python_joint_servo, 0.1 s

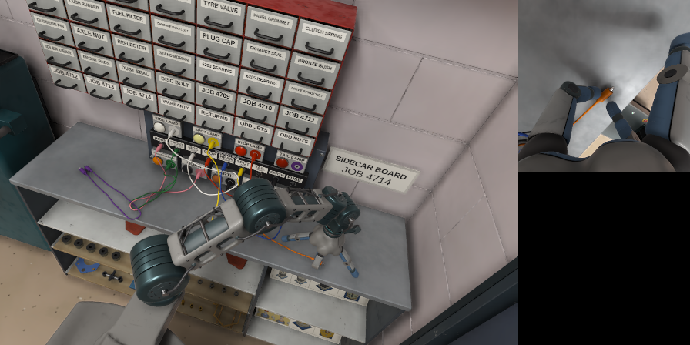R joints 0 49 51 68 1 61 140, 550 -372 725, 0 0 -100, -99 16 0, 20, tips 0 -19 157, 124 0 138, 0 20 157, -124 0 138. Torso joints 441. Base. Camera -83 -232 1644, 70 12 -70, 30 -94 14
arm.servo_j([-0.004, 0.856, 0.882, 1.188, 0.010, 1.070, 2.437])
arm.gripper.move(0.020)
arm.move_thumb(0.000, -0.019, 0.157)
arm.move_index(0.124, 0.000, 0.138)
arm.move_middle(0.000, 0.020, 0.157)
arm.move_ring(-0.124, 0.000, 0.138)
torso.move(0.441)
base.move(0.000, 0.000, 0.000)

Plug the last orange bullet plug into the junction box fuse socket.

arm.servo_j([-0.005, 0.856, 0.898, 1.193, 0.011, 1.048, 2.433])
arm.gripper.move(0.021)
arm.move_thumb(0.000, -0.020, 0.157)
arm.move_middle(0.000, 0.020, 0.158)
